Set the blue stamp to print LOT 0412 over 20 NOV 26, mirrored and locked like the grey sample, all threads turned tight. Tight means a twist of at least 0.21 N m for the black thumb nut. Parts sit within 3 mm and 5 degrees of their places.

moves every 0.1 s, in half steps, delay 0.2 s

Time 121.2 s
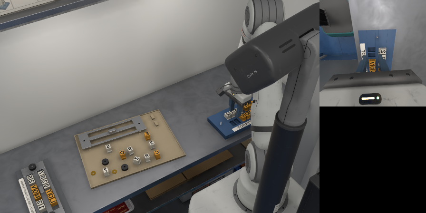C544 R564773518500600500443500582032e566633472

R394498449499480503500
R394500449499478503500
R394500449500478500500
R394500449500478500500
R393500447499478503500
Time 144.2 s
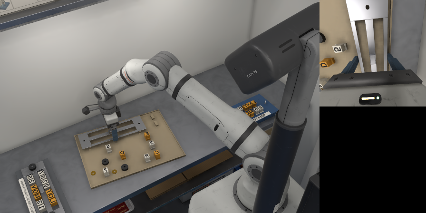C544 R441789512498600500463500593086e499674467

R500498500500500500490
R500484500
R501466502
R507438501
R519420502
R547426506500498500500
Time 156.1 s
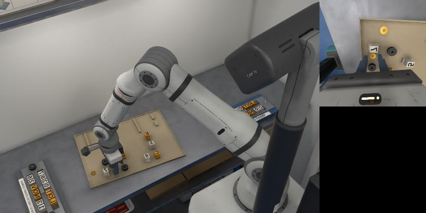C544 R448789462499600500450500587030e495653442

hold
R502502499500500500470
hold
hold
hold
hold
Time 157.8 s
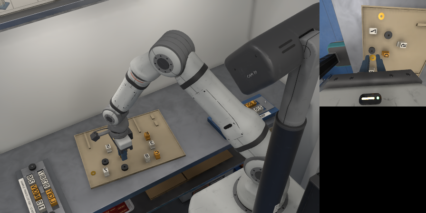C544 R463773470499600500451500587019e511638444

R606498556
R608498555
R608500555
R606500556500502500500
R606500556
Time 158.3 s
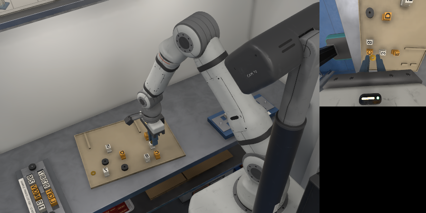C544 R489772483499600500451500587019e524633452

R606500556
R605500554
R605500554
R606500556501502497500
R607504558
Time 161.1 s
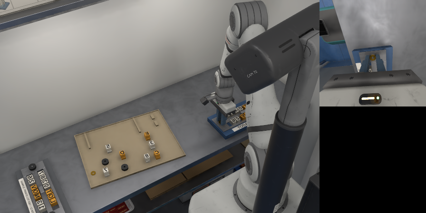C544 R556783518500600500453500588019e562641480

R500506500
R500510500
R500510500
R500508500
hold
hold
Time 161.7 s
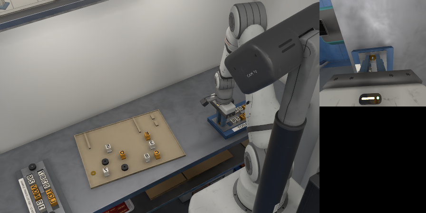C544 R556786518500600500453500588019e562642481

hold
R500500500498502501511
hold
hold
hold
hold
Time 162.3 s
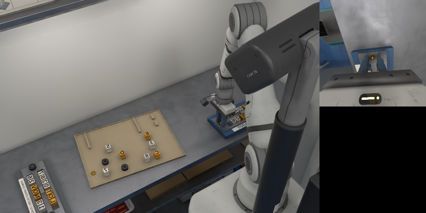C544 R556786518499600499454500589027e562642481

hold
R500490500
R500472500
R485456492
R459444480
R429450467500498500500
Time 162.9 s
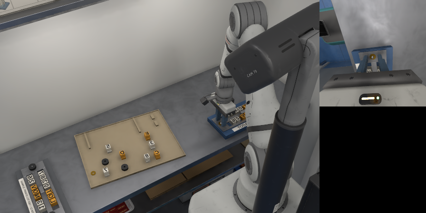C544 R556782518499600499454500589030e561638478

R405466459
R394482453
R390490450
R387496449
R387498449501500502500
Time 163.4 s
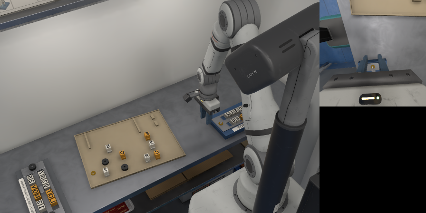C544 R533772507500600499453500588030e547632466

R388500451
R388500451
R387502449500498500500
R387502449
R388500451
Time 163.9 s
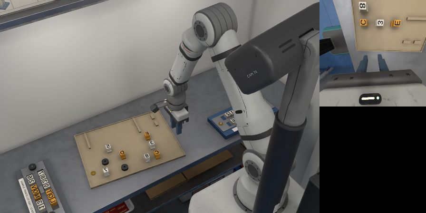C544 R503772494500600500452500588030e530633457

R388500451
R388500451
R388500451
R390500450
R390502450499498503500
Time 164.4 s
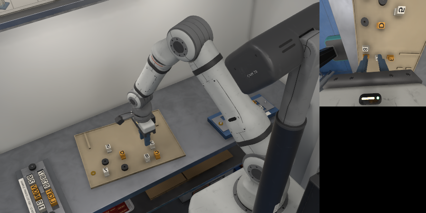C544 R475772482500600500452500588030e517637450

R390504450
R390506450
R394514453
R402526456
R424536465
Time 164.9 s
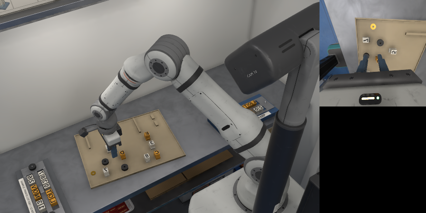C544 R442773467499600500451500587030e498648440

R455540479
R480534492
R495524498
R498512501
hold
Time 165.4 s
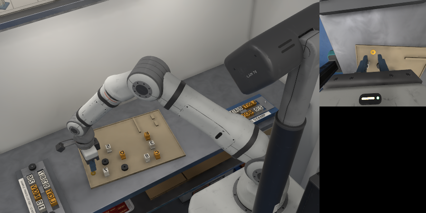C544 R427782460499600499451500587030e490659438

hold
hold
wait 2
R500512500
R502524499
R502532499
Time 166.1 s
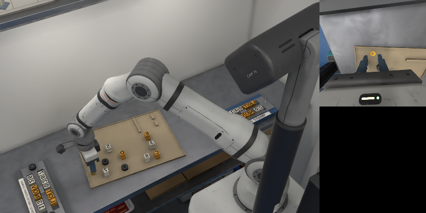C544 R427783461499600499451500587030e489660438

R500532500
R500526500
R501516502
R501506502500498500500
R500502500
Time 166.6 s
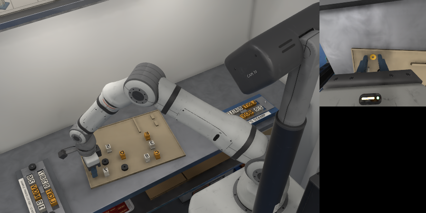C544 R427791461499600499451500587030e487664439

hold
hold
R500502500500500500470
hold
hold
hold
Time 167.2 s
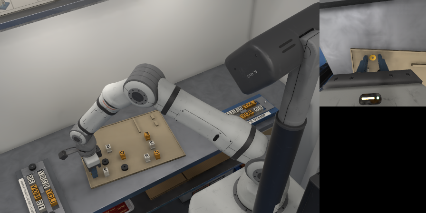C544 R427791461499600500450500587022e487665439

hold
hold
R501492497
R501474497
R508450503
R520426510
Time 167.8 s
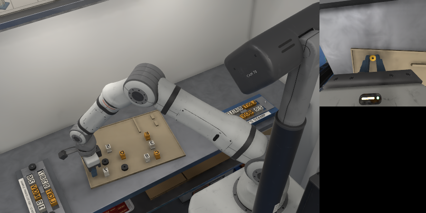C544 R427789461499600499450500587018e488663439

R544424523
R575442537
R598464548
R606478551
R607488553
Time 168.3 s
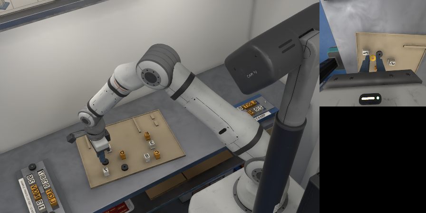C544 R443773468498600499450500587018e501647442

R607496553
R609500552
R609500552
R609498552
R607498553
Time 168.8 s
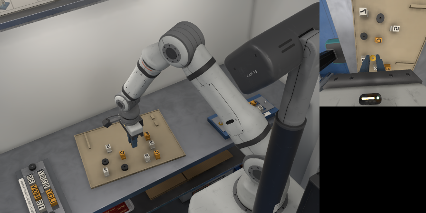C544 R473772483499600499450500587018e516638451

R607500553
R607500553
R609500552
R607498553
R607498553
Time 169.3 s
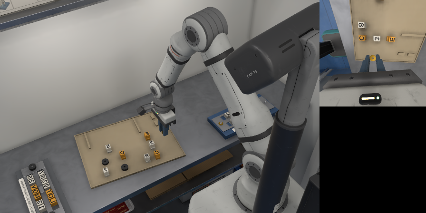C544 R502772497498600500450500587018e532633460

R607500553
R609500552
R609500552
R607500553
R607500553499500498500
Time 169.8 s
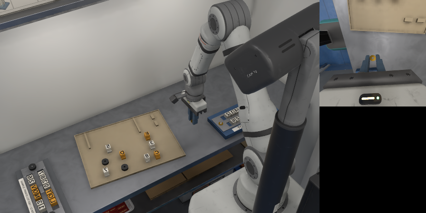C544 R532772511499600500450499587018e549633468

R607500553
R609500552
R609500552
R607500553
R607500553
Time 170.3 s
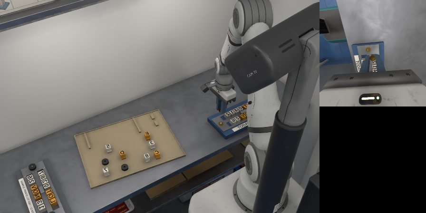C544 R561772525499600499450500587018e566636475

R607500553
R609502552
R609504552
R604512550
R596520548
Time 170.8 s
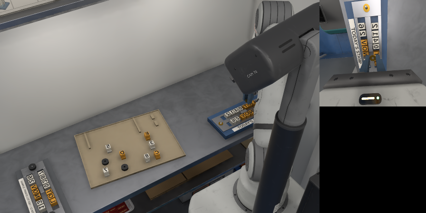C544 R591772540499600499450500587018e583643481

R575526537
R549532523
R523532511
R506522504
R500512500
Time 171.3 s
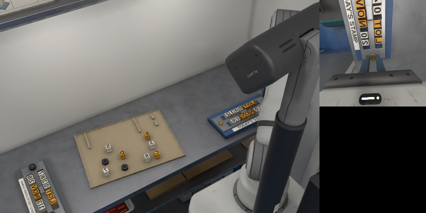C544 R608779548499600499450500587018e593652487

hold
hold
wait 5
R500502500
R498506501
R498508501
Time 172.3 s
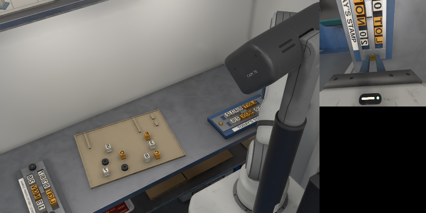C544 R609781548500600500450500587018e593654488

R500508500
R500506500
R500506500
hold
hold
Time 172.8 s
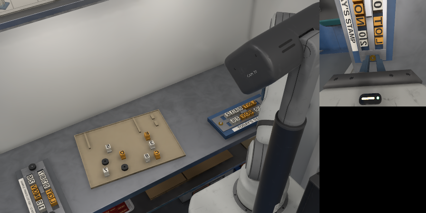C544 R608783548499600500450500587018e593656489

hold
R500504500
R500510500
R500510500
R499508498
hold
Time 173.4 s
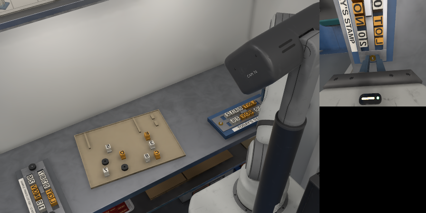C544 R608785549500600500450500587018e594657490

hold
R500500500
hold
R500500500500498500519
hold
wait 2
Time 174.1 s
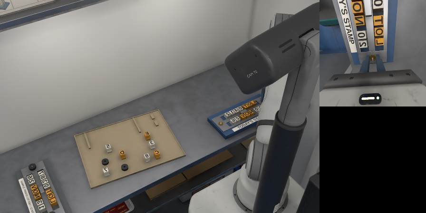C544 R608786548500600500450500586019e594657490

hold
hold
R500498500
R500482500
R496462497500498500500
R473446484500482500500
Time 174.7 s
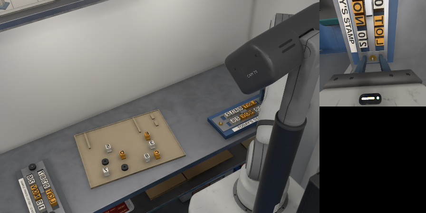C544 R608785548500600500450500586037e593656489

R443442469500464500500
R416456454500450500500
R400474443498440501500
R392488441498432501500
R390494441500428500500
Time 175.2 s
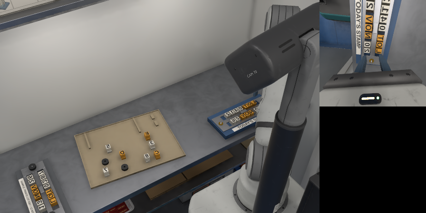C544 R594773541500600500426500568037e583642481

R393498442500426500500
R397500443498424501500
R401500445498422501500
R404498446498422501500
R404500448499424503500
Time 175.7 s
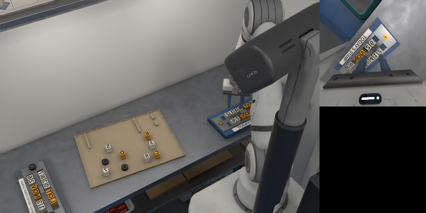C544 R565772525501600500400501504037e566635474

R407500449499424503500
R408500451500424500500
R410500450500424500500
R408500451499424503500
R410500450498424501500
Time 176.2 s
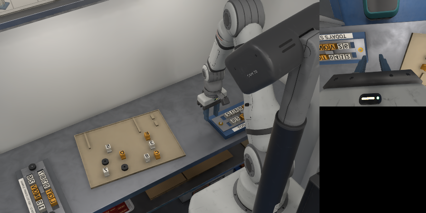C544 R539772511501600500423501436037e551632468

R410498450500424500500
R407498449499422503500
R407500449499422503500
R407500449498424501500
R404500446500424500500
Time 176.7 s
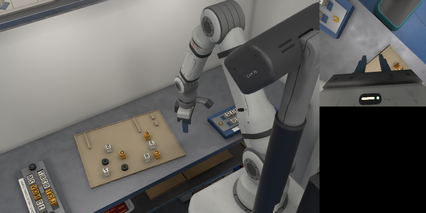C544 R514772497500600501486501401037e536631460

R399500446500424500500
R397500443498424501500
R395502442498424501500
R392506441499428503500
R392510441499432503500
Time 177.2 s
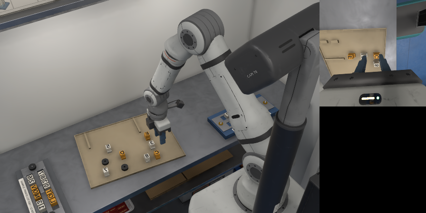C544 R487772482501600501555500417037e520634450

R400520443498440501500
R411530452498448501500
R438540467498462501500
R467542482501476502500
R488530493501490502500
